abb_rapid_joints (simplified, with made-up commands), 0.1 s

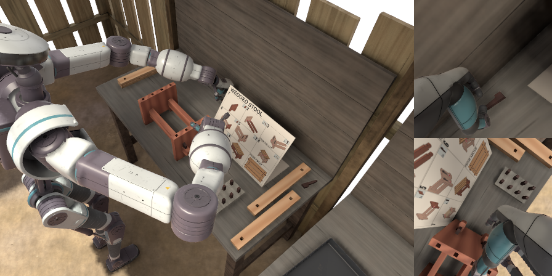R joints 113 69 -118 118 99 -54 133, 559 -228 183, 3 85 -52, -1 -52 -85, 86, tips 21 -14 152, 21 130 152, 8 55 93. L joints 87 14 -94 58 43 -53 54, 916 7 39, 2 14 -99, -99 12 0, 12, tips 24 -36 133, 26 -81 135, 8 -54 93. Torso joints 531. Base. Camera 49 -942 1323, 38 48 -79, 78 -62 0
T_ROB_R: MoveAbsJ [112.6,68.9,-118.3,117.6,98.7,-53.8,133.4], v10, fine, tool0;
T_ROB_R: g_MoveTo 85.7;
T_ROB_R: Set_thumb [21.2,-14.0,151.8];
T_ROB_R: Set_index [21.4,129.5,152.4];
T_ROB_R: Set_middle [8.2,54.6,93.1];
T_ROB_L: MoveAbsJ [86.9,14.0,-94.3,58.2,43.1,-52.8,53.9], v10, fine, tool0;
T_ROB_L: g_MoveTo 11.5;
T_ROB_L: Set_thumb [24.1,-35.7,133.0];
T_ROB_L: Set_index [26.1,-80.8,135.0];
T_ROB_L: Set_middle [8.3,-54.4,92.7];
Set_torso [531.2];
Set_base [0.0,0.0,0.0];

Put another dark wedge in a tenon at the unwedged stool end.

T_ROB_R: g_MoveTo 85.8;
T_ROB_R: Set_thumb [21.3,-14.2,152.3];
T_ROB_R: Set_index [21.4,129.9,153.3];
T_ROB_R: Set_middle [8.9,54.4,92.8];
T_ROB_L: MoveAbsJ [86.8,14.0,-94.3,58.1,43.0,-52.7,53.9], v10, fine, tool0;
T_ROB_L: g_MoveTo 11.8;
T_ROB_L: Set_thumb [24.0,-34.9,133.2];
T_ROB_L: Set_index [26.1,-81.2,134.8];
T_ROB_L: Set_middle [8.3,-54.4,92.8];
